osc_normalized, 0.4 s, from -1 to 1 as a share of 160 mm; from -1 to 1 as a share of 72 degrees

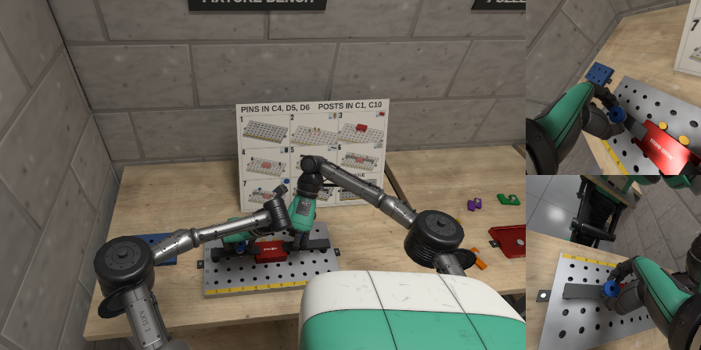R 484 -37 96, -1 -3 -100, -90 43 0, 28, tips 15 23 124, 24 67 125, 6 67 125, -10 43 56, -22 42 51. L 482 144 99, 0 -1 -100, -43 -90 1, 33, tips 15 -21 125, 24 -69 125, 6 -68 125, -10 -40 66, -21 -40 60. Base. Camera -23 166 888, 69 -11 -71, -11 -99 4

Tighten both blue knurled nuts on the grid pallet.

[0.001, 0.000, 0.002, 0.000, 0.000, -0.017, 0.71, 0.000, 0.000, 0.000, 0.000, 0.000, 0.000, 0.000, 0.000, 0.000, 0.000, 0.000, 0.000, 0.000, 0.000, 0.000, 0.001, -0.002, -0.001, 0.002, -0.004, -0.017, 0.70, 0.006, -0.092, -0.015, -0.004, 0.031, -0.007, 0.000, 0.032, -0.014, -0.004, 0.000, -0.016, -0.002, 0.000, -0.016, 0.000, 0.000, 0.000]
